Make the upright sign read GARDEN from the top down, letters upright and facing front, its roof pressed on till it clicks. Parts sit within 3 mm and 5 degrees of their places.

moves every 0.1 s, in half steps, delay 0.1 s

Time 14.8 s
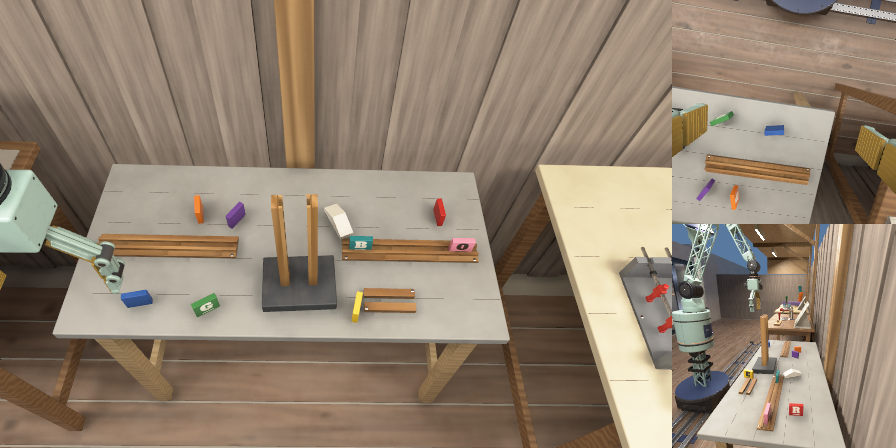C555 R390677339500600500400500499176e388494273

hold
B500497500
B500488500
B500475500
B499463501
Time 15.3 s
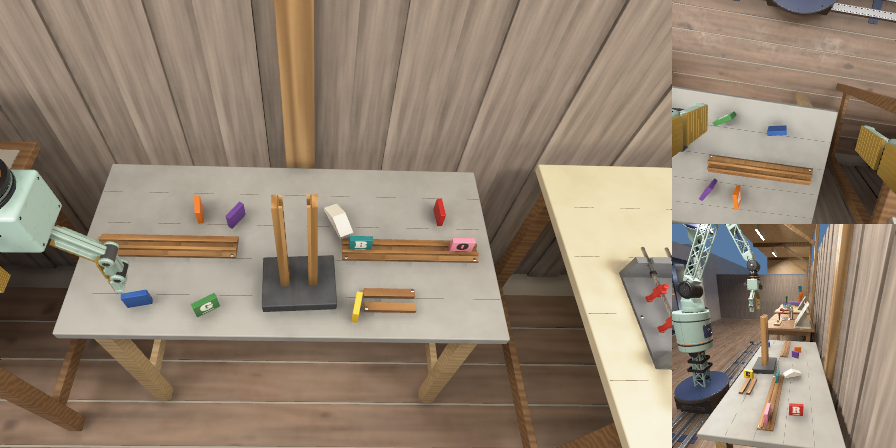C555 R395677339501600500400501499176e393494273

B499453501
B500447501
B499442500
B499441500
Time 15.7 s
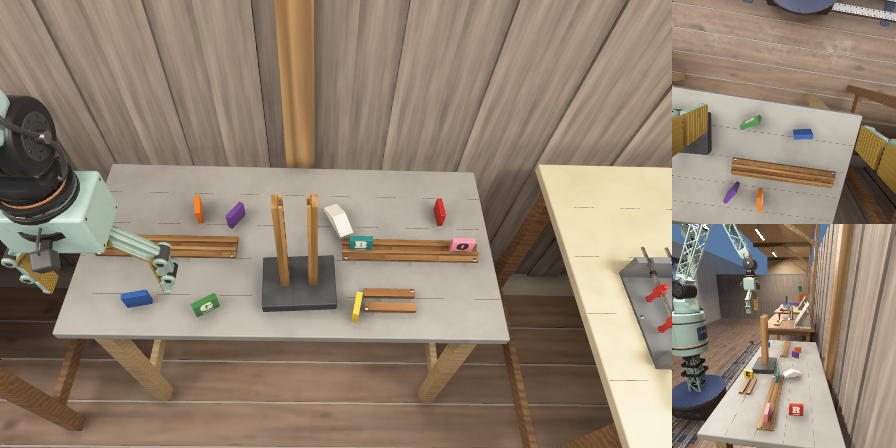C555 R418677339500600500400500499176e416494273

B499442501
B499445501
B500452501
B499461501
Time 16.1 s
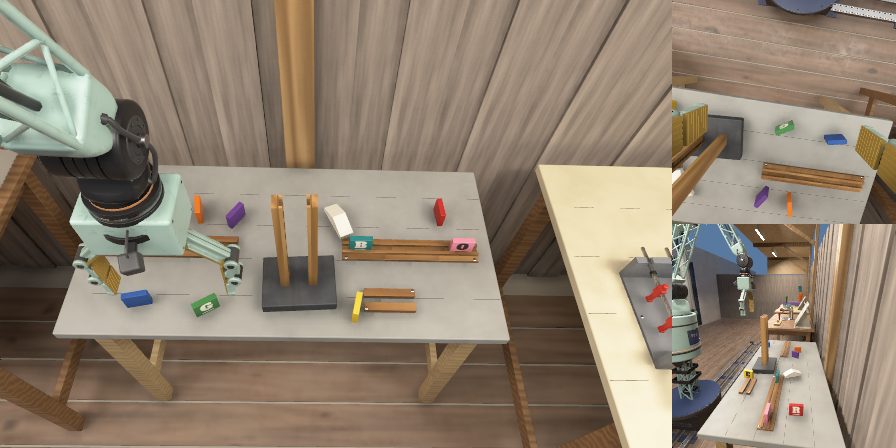C555 R442677339500600500400500498176e440494273

B499471500
B500483500
hold
hold
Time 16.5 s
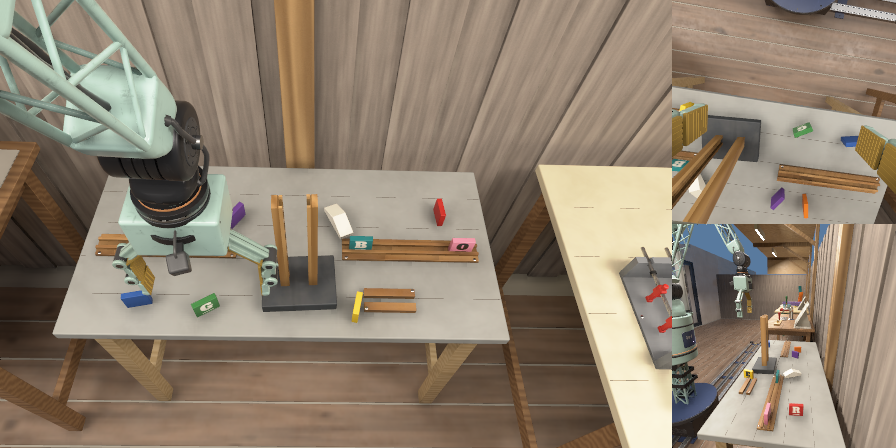C555 R450677339499600500400499498176e449494273

hold
hold
hold
hold
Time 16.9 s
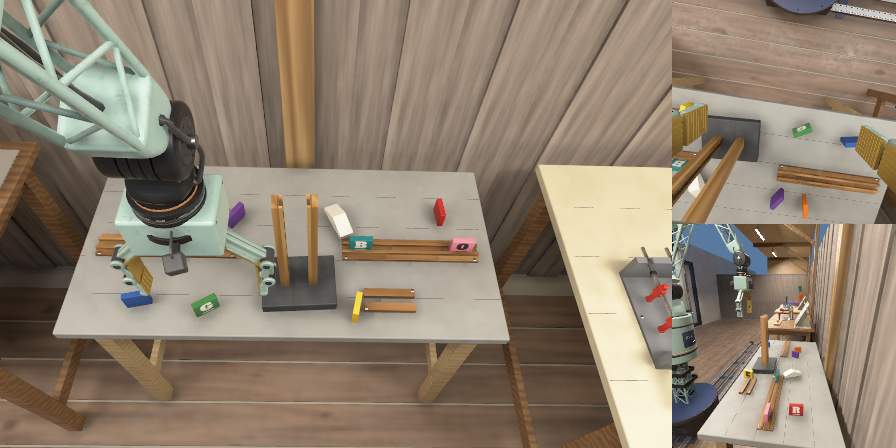C555 R450677339500600500400500498176e448494273

R498504513500500500460
R496508528500500500460
R493518552500504500460
R490528572500508500460
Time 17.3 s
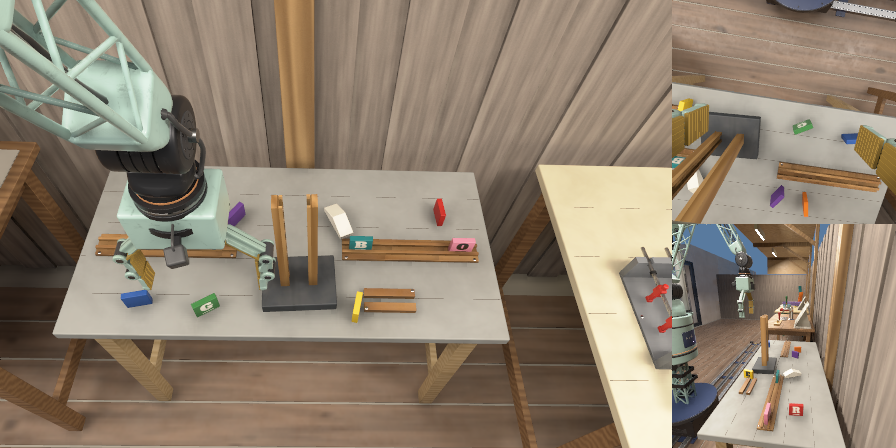C555 R449679345500600500400500500162e448497278

R487540589500512500460
R485544596502516499460
R485546598504520501460
R487546598504520501460
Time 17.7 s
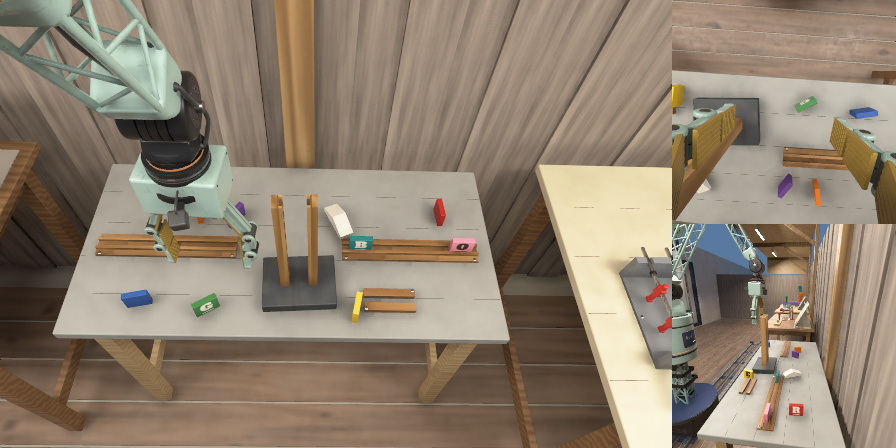C555 R446688365500600498401500511108e446509296

R487548598504522501460
R485550596504522501472
R485550596506520500500
R487550596506520500500
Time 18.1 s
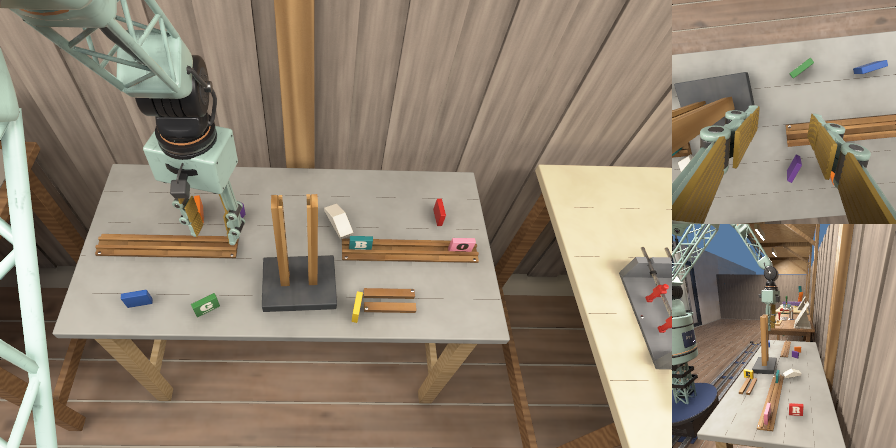C555 R443699386500600497404501527066e444524313

R487550596506522500500
R487554596506522500500
R486554594506522500500
R486554594506522500500
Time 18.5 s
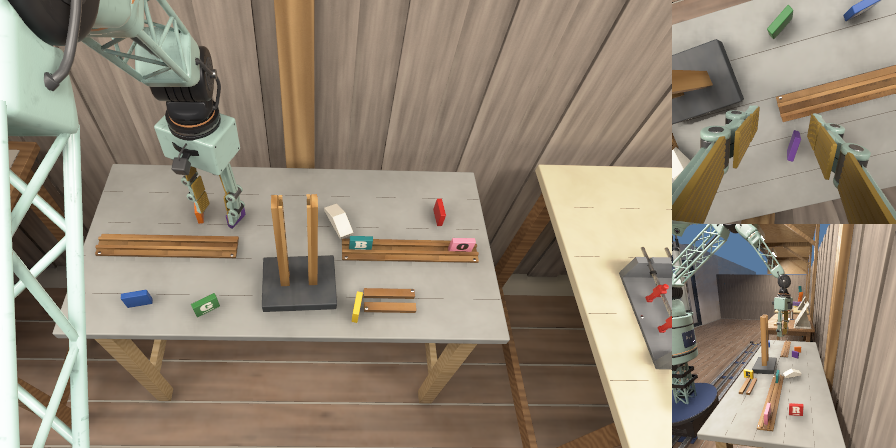C555 R440710407500600497410501543066e442540328

R487556591506518500500
R488556585506514500500
R490550572506510500500
R493542554
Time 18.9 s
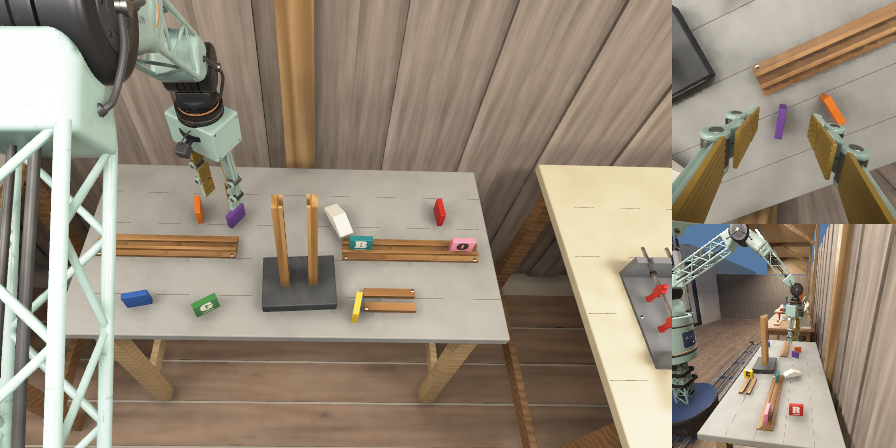C555 R437722425500600497415502553066e441559339

R496532535
R497522518
hold
R500502500
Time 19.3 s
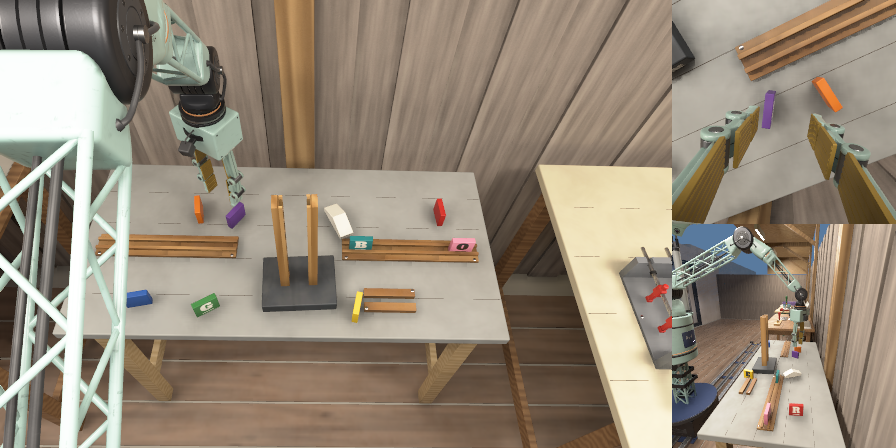C555 R436727430500600498415501553066e440564343

hold
hold
R509502495502500499479
R516506491
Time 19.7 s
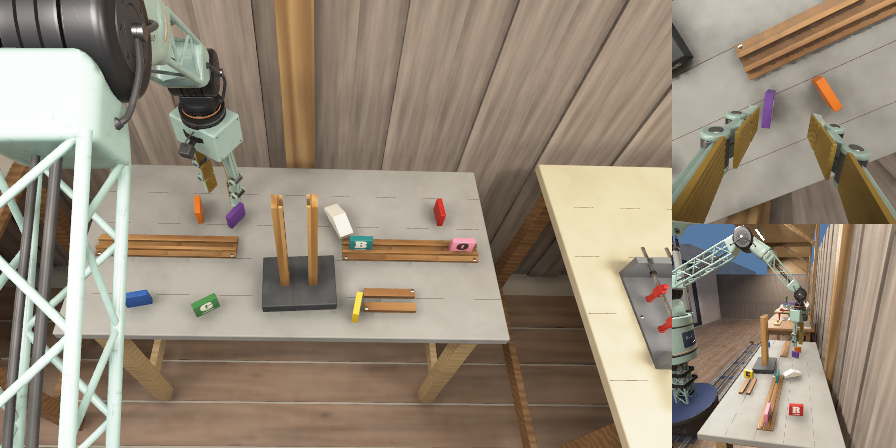C555 R437727430500600500415500553066e440563342

R523518487
R525532486
R519542488
R509544495
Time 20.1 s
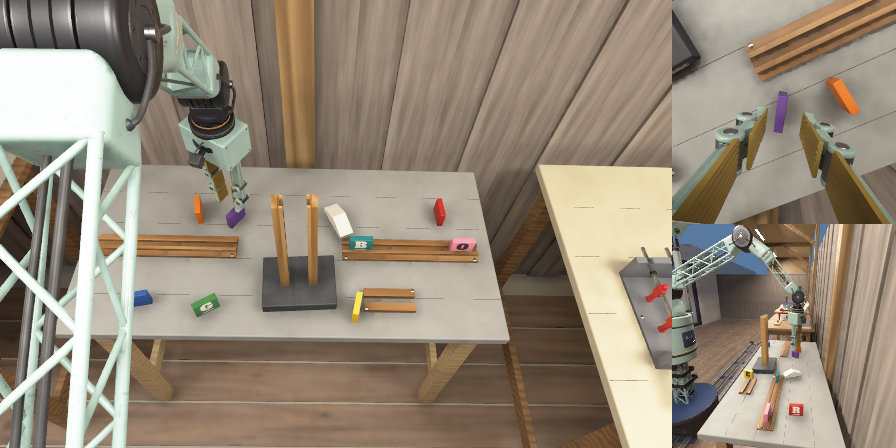C555 R442733427500600500415500553045e443565343

R501540498
R500530500500500500460
R500520500500500500460
R500514500500500500460
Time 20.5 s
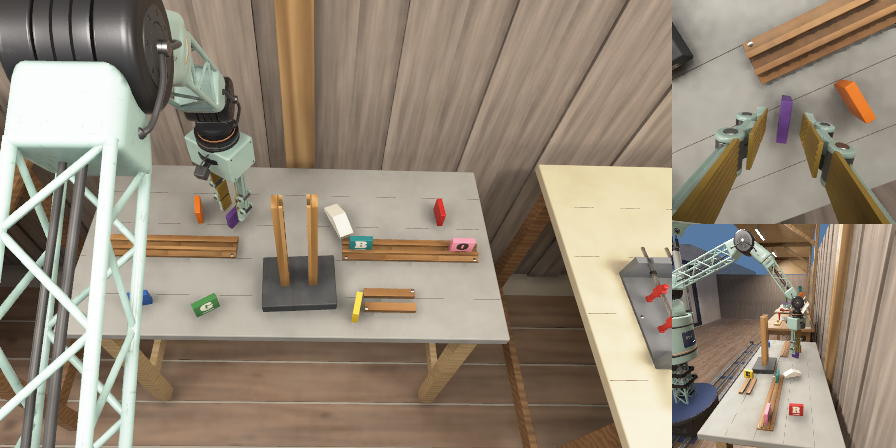C555 R442740427500600500415500553040e444570345

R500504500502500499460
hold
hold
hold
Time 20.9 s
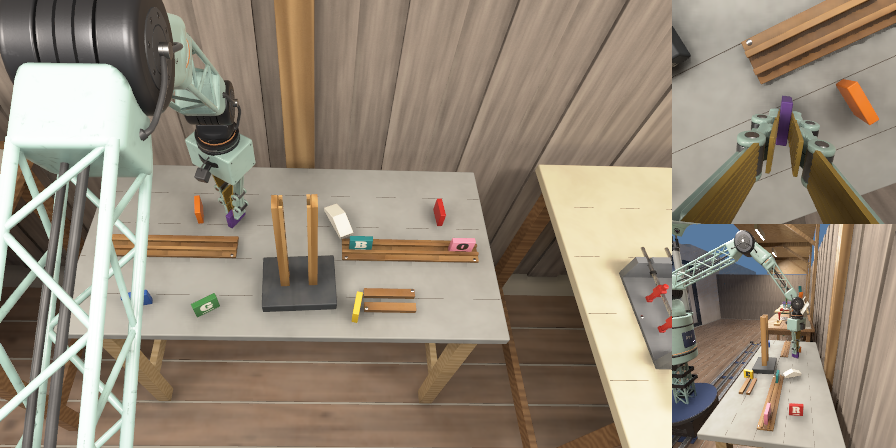C555 R442741427500600500415500553013e443570346

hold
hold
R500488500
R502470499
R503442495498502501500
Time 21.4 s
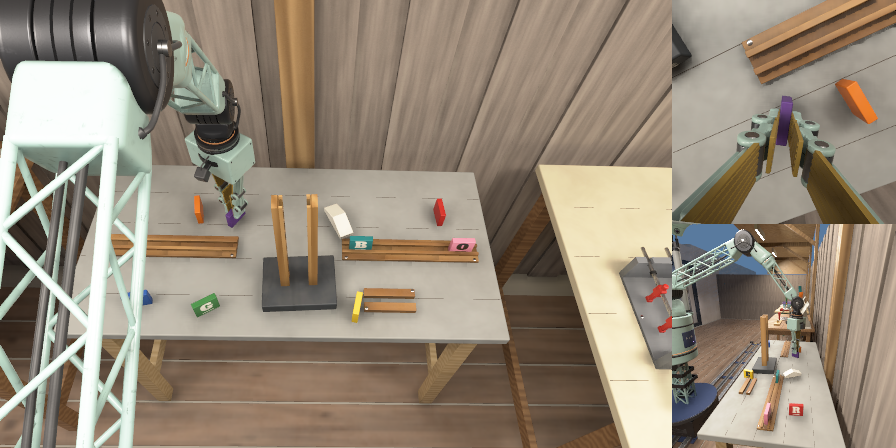C555 R442738427500600501415500553013e444568344

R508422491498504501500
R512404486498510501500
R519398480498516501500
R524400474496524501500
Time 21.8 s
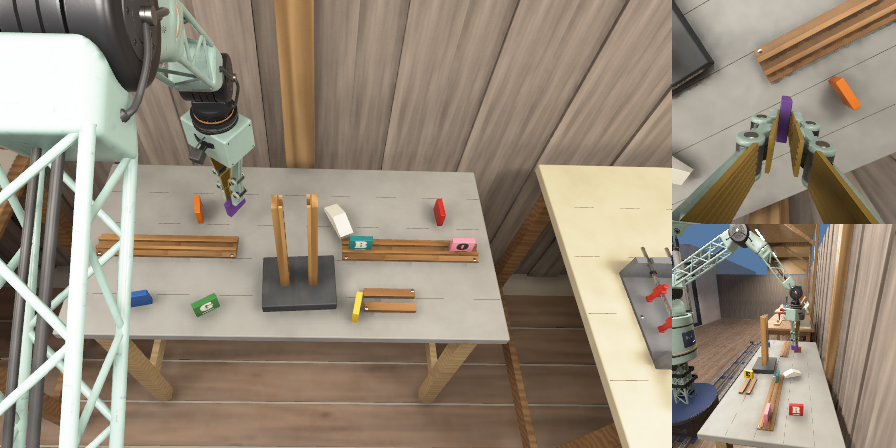C555 R445718424500600502420499559008e445553336

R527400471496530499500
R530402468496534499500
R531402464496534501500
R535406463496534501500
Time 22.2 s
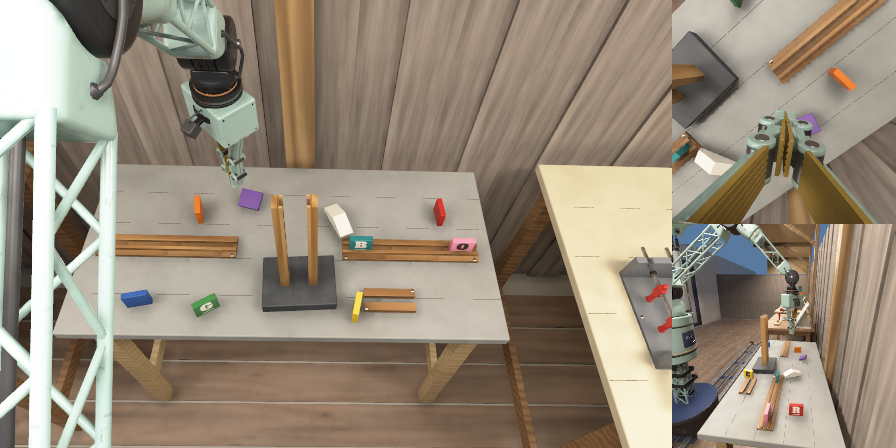C555 R451696417500600502436498577000e449536324

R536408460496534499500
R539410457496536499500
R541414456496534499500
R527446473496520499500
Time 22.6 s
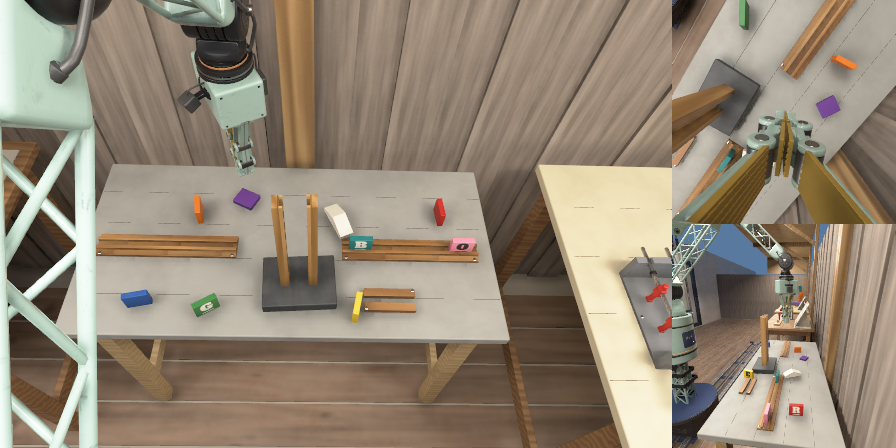C555 R460676407500600502459498591000e453522311

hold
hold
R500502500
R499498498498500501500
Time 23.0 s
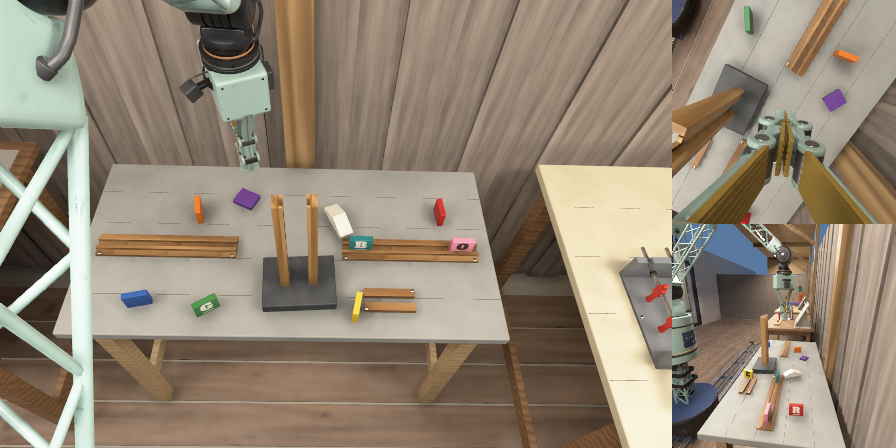C555 R461674406500600500461500592000e454521310

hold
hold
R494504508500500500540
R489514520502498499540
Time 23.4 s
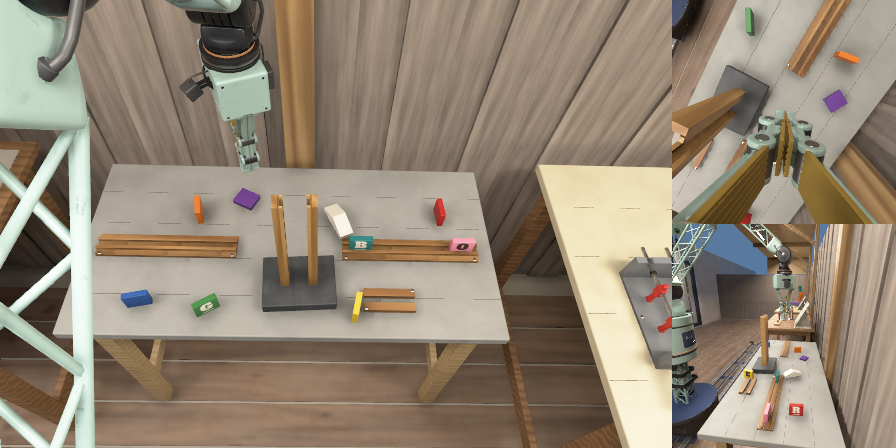C555 R460675407500600500461500592000e454522311

R484534532505494496540
R480552539509488495540
R474572547516476491540
R474586552525466484540
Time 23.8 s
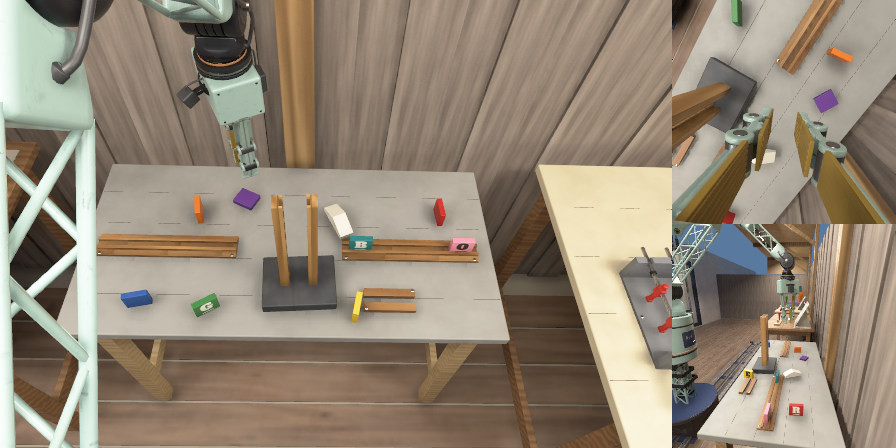C555 R456685415503600506452496587045e450528317

R472596554527462479533
R474596552529462477500
R477580542525468480500
R481558528520474484500
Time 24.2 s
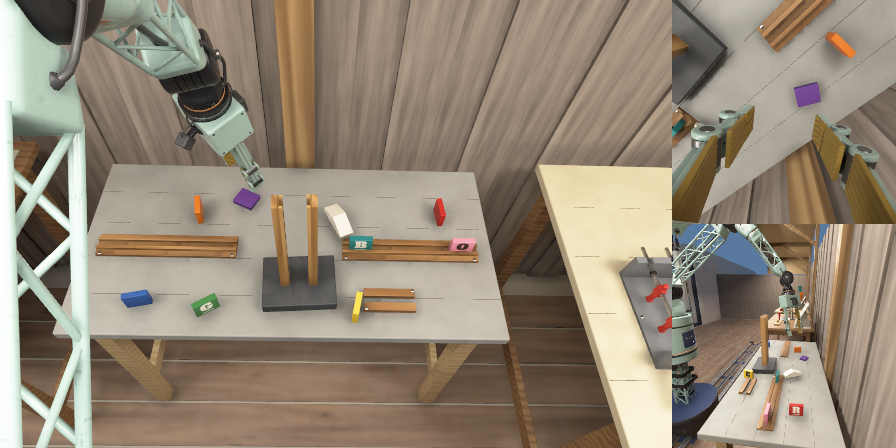C555 R451704425512597522431492572078e444535324

R486548523517478487500
R487546520515482487500
R489538518511486488500
R489534514509486489500
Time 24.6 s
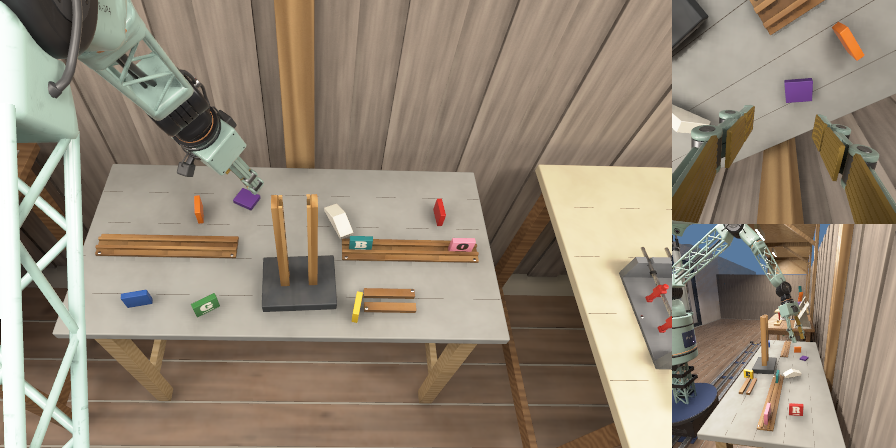C555 R448715431518592535420493559078e438544330

R492534517509486489500
R492534515509488489500
R490536515510488491500
R489542518509488489500
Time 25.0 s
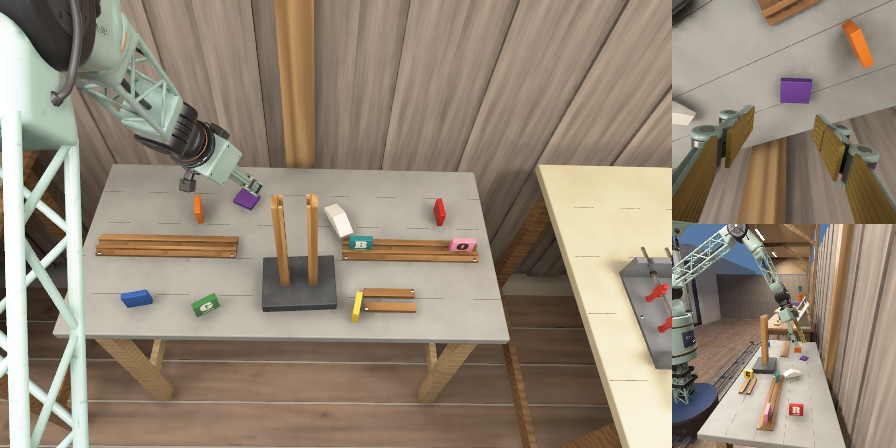C555 R447723434521588542414497550078e434550334

R491546519507490489500
R489550520506492492500
R492546515505494494500
R495534510
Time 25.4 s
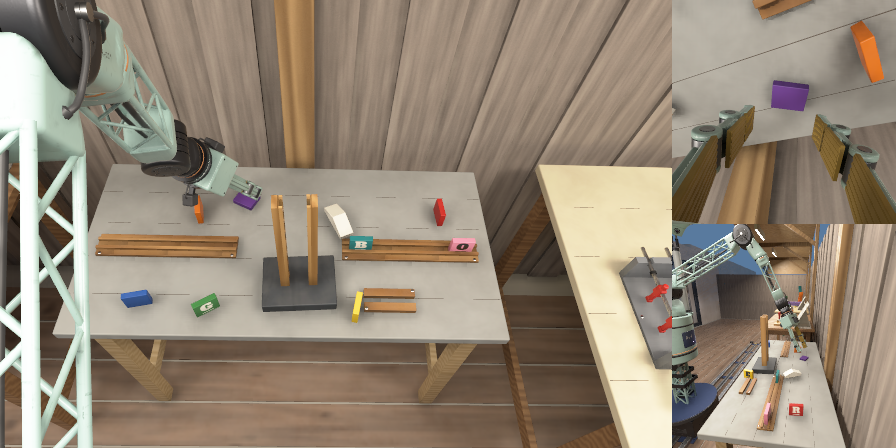C555 R445734438524585546411500545078e431559339

R497522505
R499508502
hold
hold
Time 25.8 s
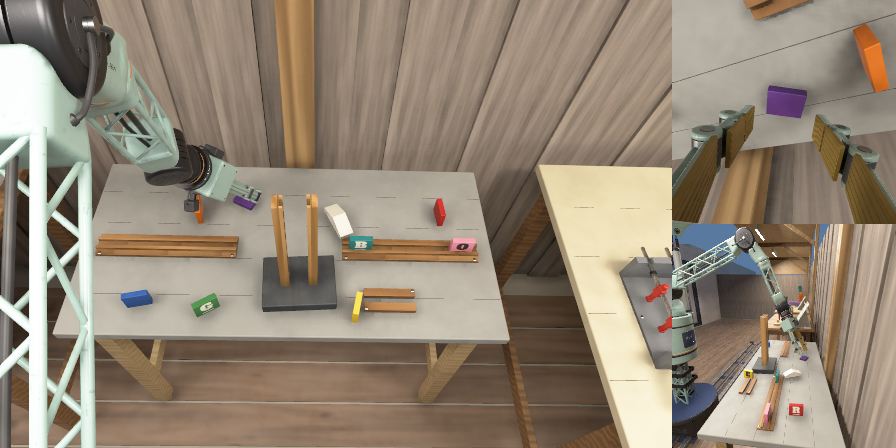C555 R444736438524585547410500545078e431562341

R501512502
R503524503
R504534505
R504534507
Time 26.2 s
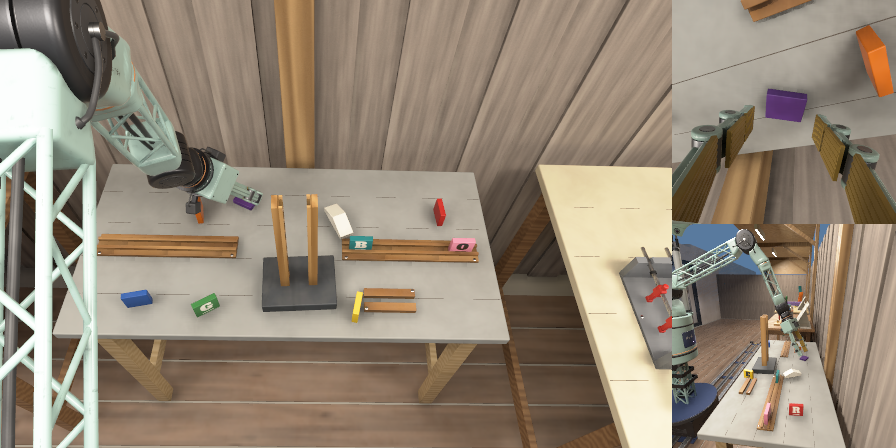C555 R445741439524585547411500545078e431566343

R502530508
R502524506
R501516504
R501510502
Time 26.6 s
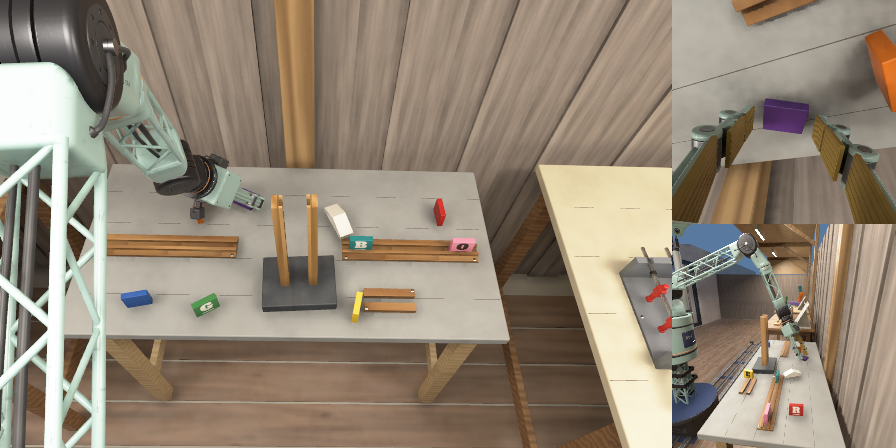C555 R445747440524585547411500545078e431571345

hold
R500500500
hold
R500500500500500500465
hold
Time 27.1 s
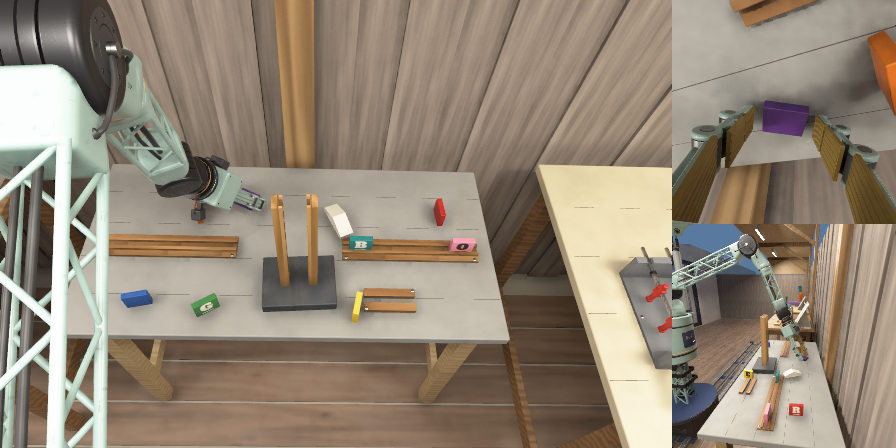C555 R445747440524585547410500545078e431571345

hold
hold
hold
hold
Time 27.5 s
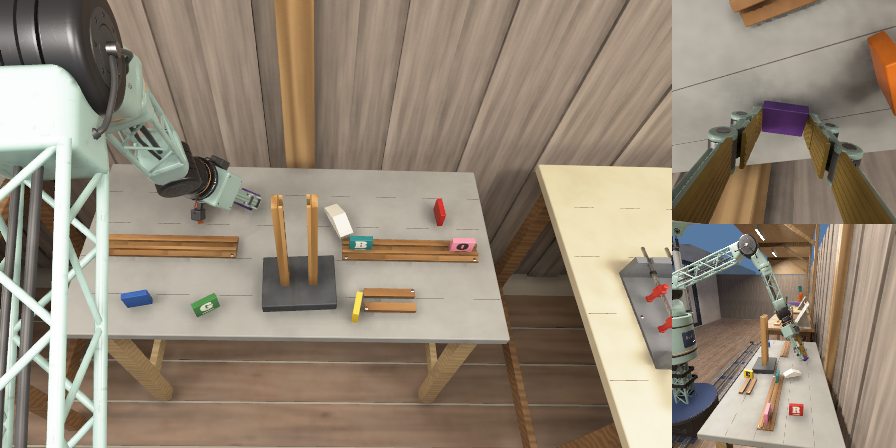C555 R445747440524585547410500545055e431571345

hold
hold
R504490501
R509480503
R513478502496496495500
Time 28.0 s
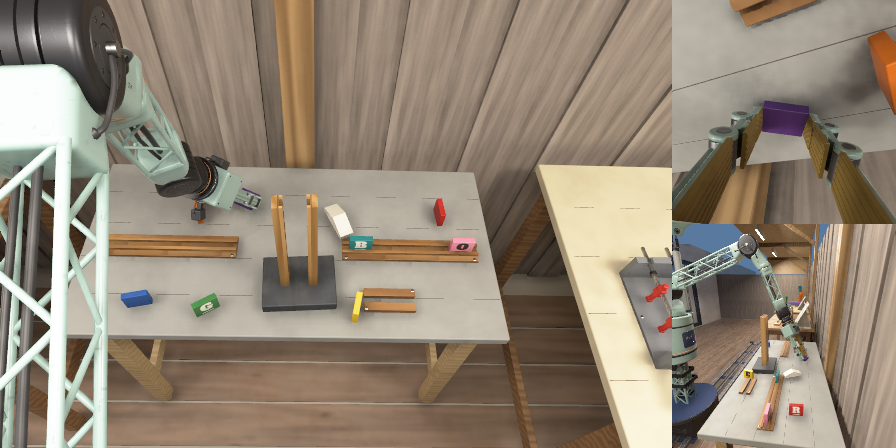C555 R446746440524585547410500545055e432569345

R518484503490490488500
R520490503487486483500
R517494501485484479500
R513496502485482477500
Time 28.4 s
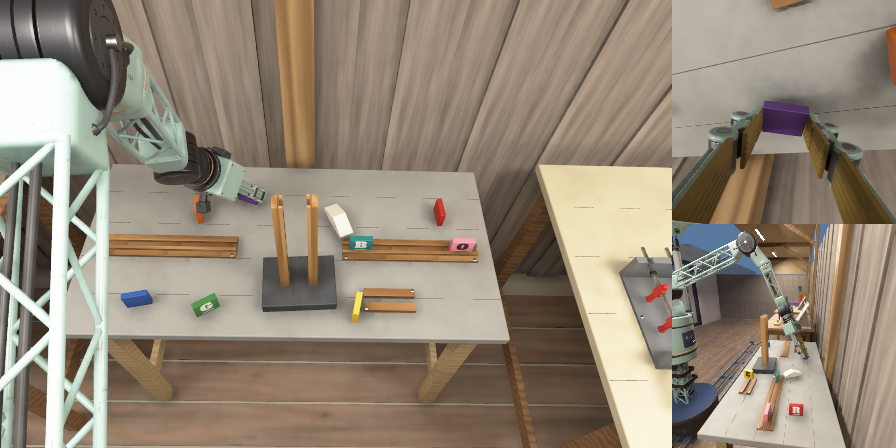C555 R450742441527586543407511536055e432569344

R511498501482480474500
R511496503480478475500
R511496503476476474500
R513496502473474473500
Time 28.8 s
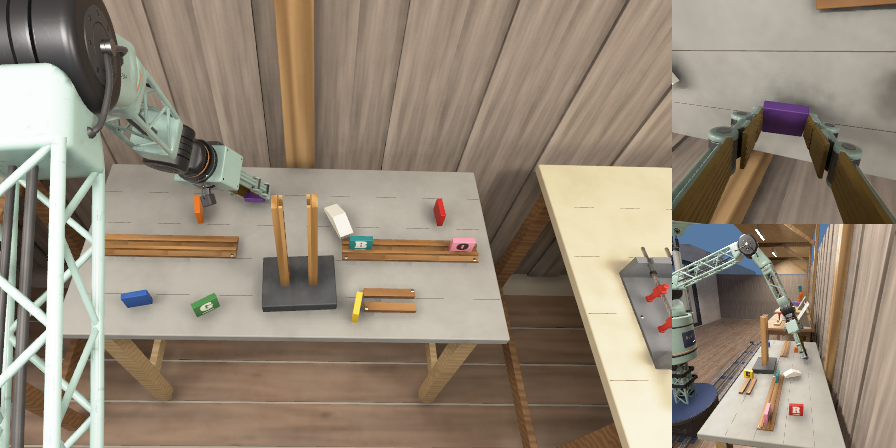C555 R452742441536586536407532517055e429572345

R515498502471472471500
R518500503468470468500
R518500505466470468500
R518498503464470469500
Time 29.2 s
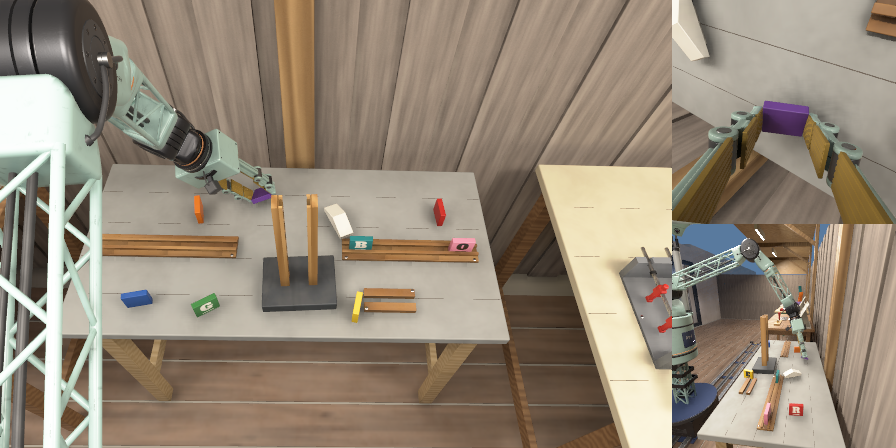C555 R456741442547585525415551487055e426579348

R518498503462470470500
R518498505462470472500
R520500504460470472500
R520500503459470473500
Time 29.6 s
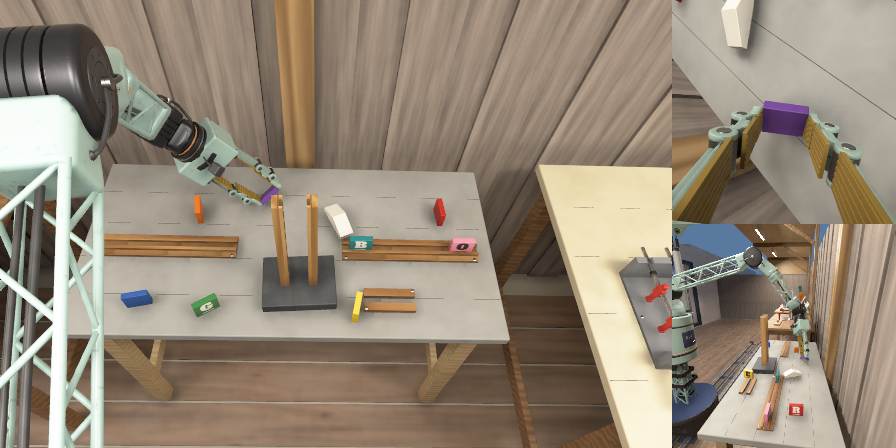C555 R460741442559580512433557452055e422590351

R520502504459470475500
R520502504457472475500
R518500505456474478500
R518502503454474478500
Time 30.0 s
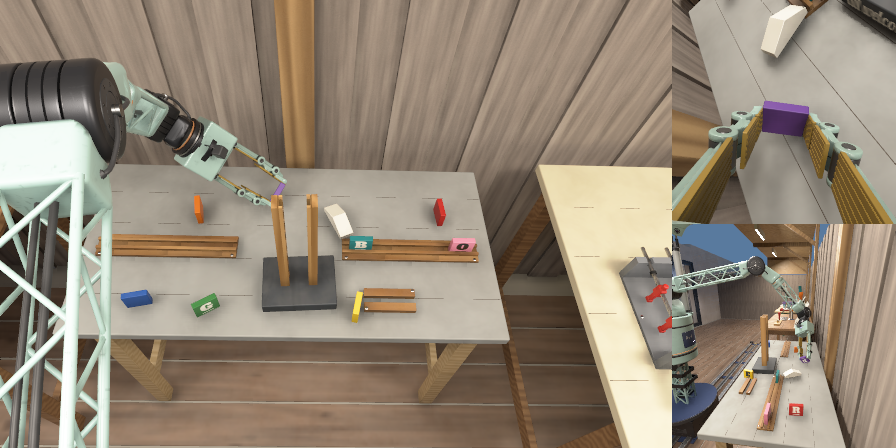C555 R464741443570572501455544422055e420604355

R520502503454474478500
R522502504454476478500
R522502504457478481500
R522504504462482484500
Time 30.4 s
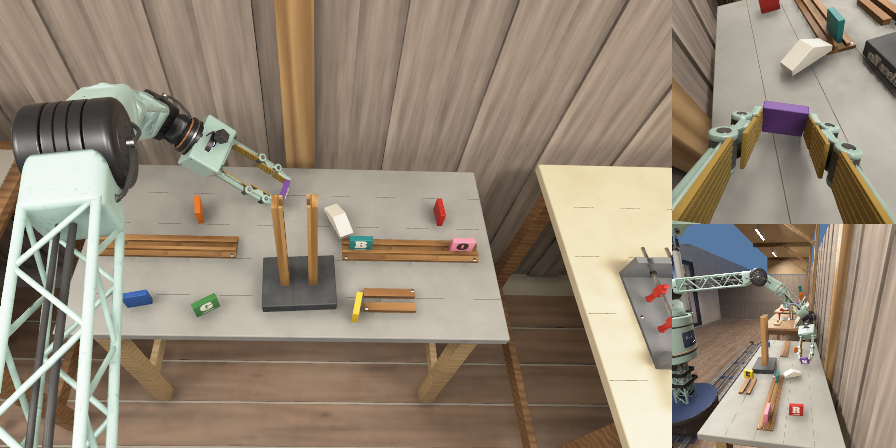C555 R468741443578561490475516405055e418622357

R520504504473488487500
R519506507485492490500
R514504504
hold
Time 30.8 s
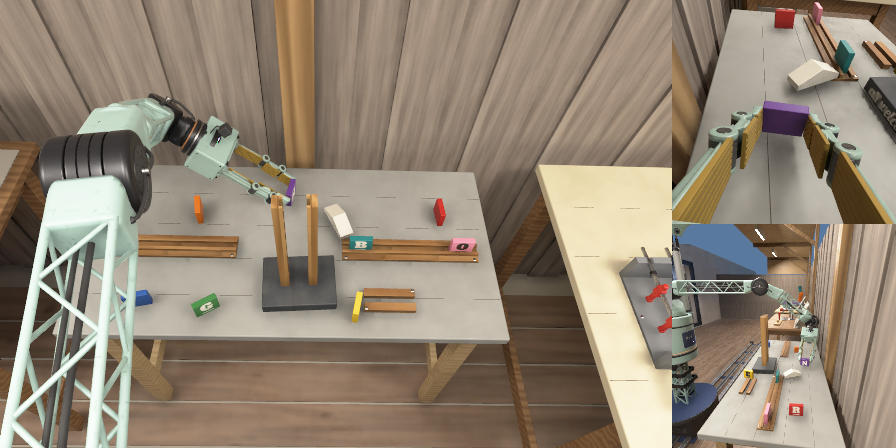C555 R472742444583554485483500402055e419633358

hold
R501500502
hold
hold
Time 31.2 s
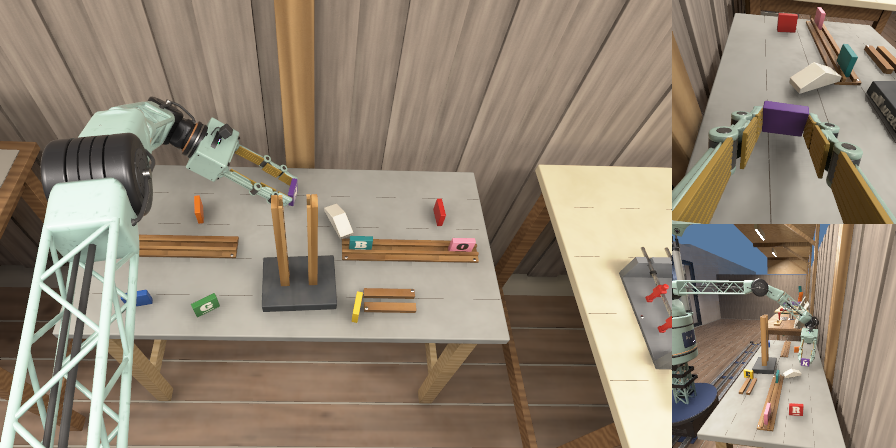C555 R472742444583553486483500401055e418633358

R504496501500500506500
R506492500500498515500
R510492497499498532500
R510492499500498548500
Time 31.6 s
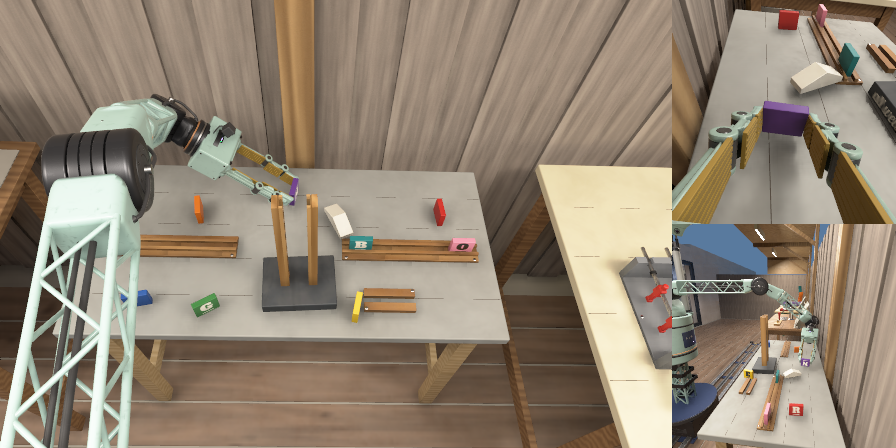C555 R473741444580558487485499401055e422623358

R514494498501500560500
R512496499503500566500
R512498499503500568500
R512498499503498568500
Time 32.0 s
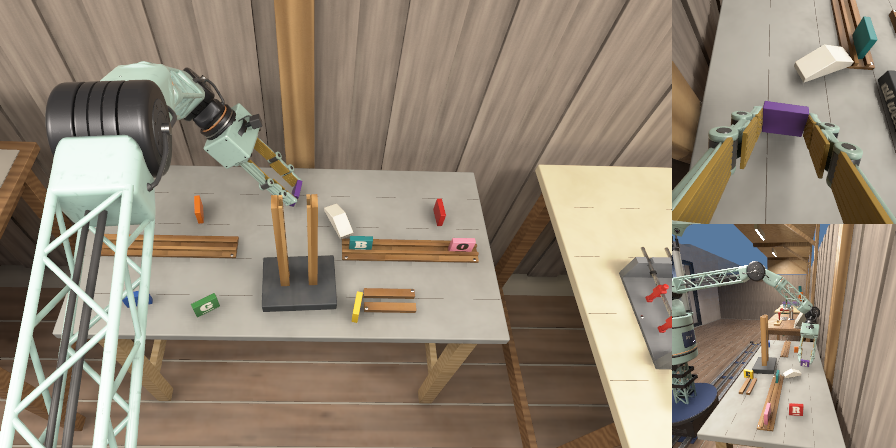C555 R475741444553584489488494401055e439600356

R513498500505498567500
R513500500505498567500
R513502500507496565500
R513504500507496565500
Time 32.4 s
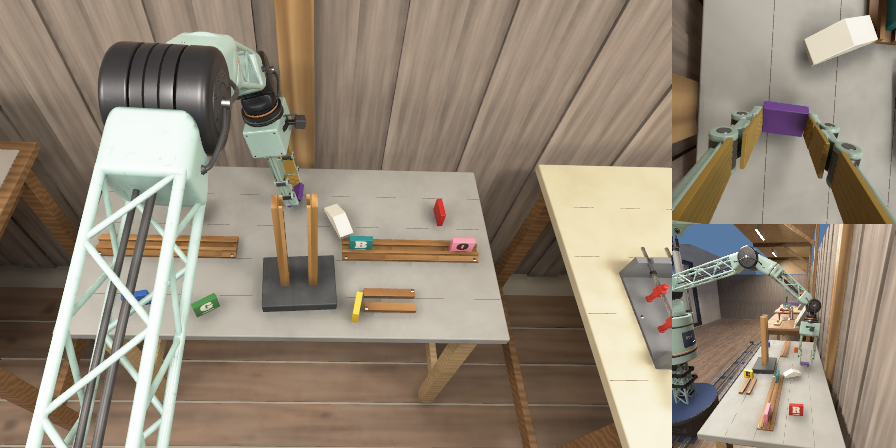C555 R478741443512599492494493400055e462591353

R513504500507498560500
R511506501508498556500
R507506502507498550500
R507506502507498546500
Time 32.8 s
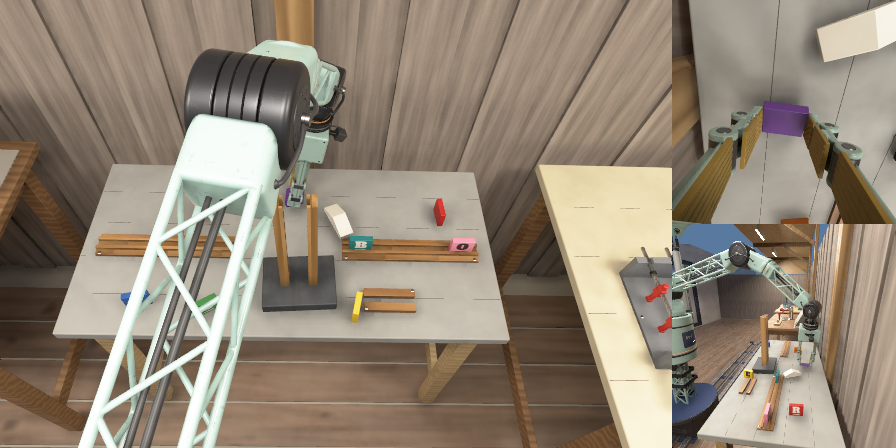C555 R480743443473596496499496400055e483596351

R506506500508498539500
R506510500505500532500
R504514501502500522500
R504518499502500514500
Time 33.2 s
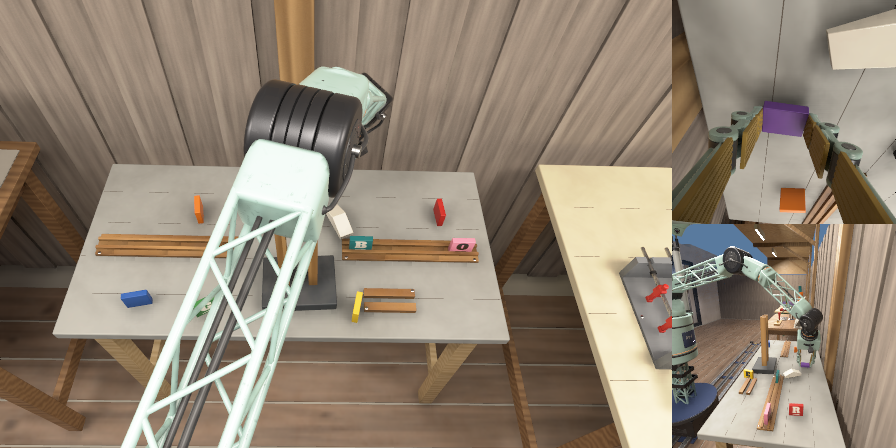C555 R481744443451587499501499400055e494607350

R502514499
R502510499501502502523
R502504499500500500500
hold
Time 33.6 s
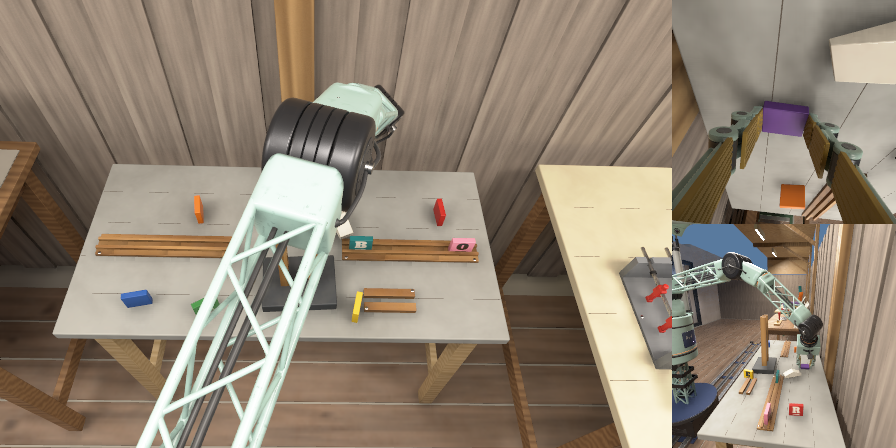C555 R481747443447585499501500400055e496610350

hold
hold
hold
hold
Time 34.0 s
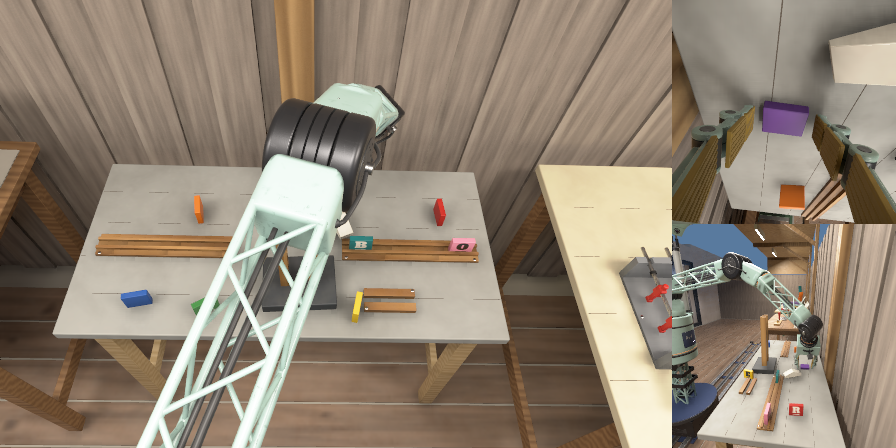C555 R481747443447585499501500400078e496610350

hold
R500498500500500494500
R498494501501500483500
R496484501501500468500
R494478500499500454500
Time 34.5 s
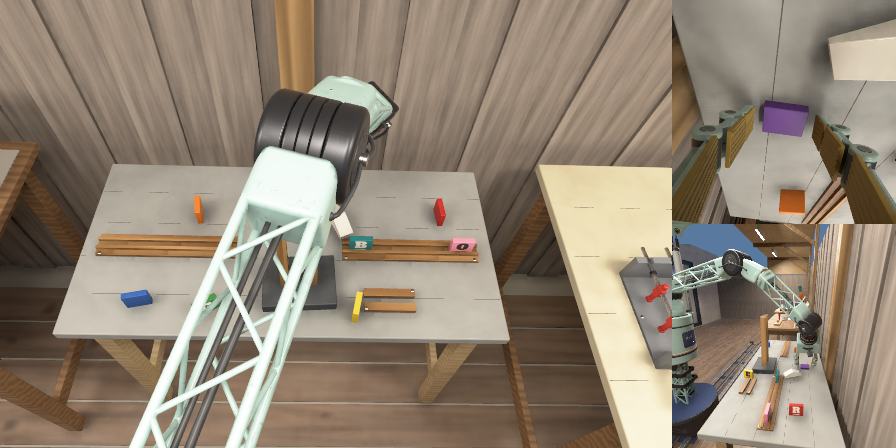C555 R481746443457590500501500400078e490602350

R489470499499500446500
R485468500499500440500
R484470501501500439500
R482476501499498440500
